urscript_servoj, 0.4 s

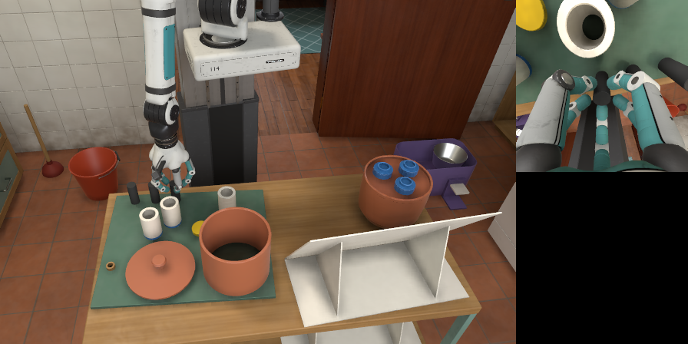R joints 37 38 130 1 13 131, 360 -224 79, 0 0 -100, -98 -21 0, 34, tips 0 -25 146, 24 -8 146, 15 20 146, -14 20 147, -24 -8 146. Torso joints 855. Base. Camera 1265 -246 922, -71 21 -67, 28 96 1
servoj([0.6443, 0.6586, 2.2618, 0.0100, 0.2219, 2.2802])
rq_move(201)
set_thumb([0.000, -0.025, 0.146])
set_index([0.024, -0.008, 0.146])
set_middle([0.015, 0.020, 0.146])
set_ring([-0.014, 0.020, 0.147])
set_little([-0.024, -0.008, 0.146])
set_torso([0.855])
set_base([0.000, 0.000, 0.0000])

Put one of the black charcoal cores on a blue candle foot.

servoj([0.6444, 0.6743, 2.2577, 0.0111, 0.2084, 2.2790])
rq_move(202)
set_thumb([0.000, -0.024, 0.146])
set_index([0.022, -0.007, 0.147])
set_middle([0.014, 0.019, 0.146])
set_ring([-0.013, 0.019, 0.147])
set_little([-0.022, -0.007, 0.146])
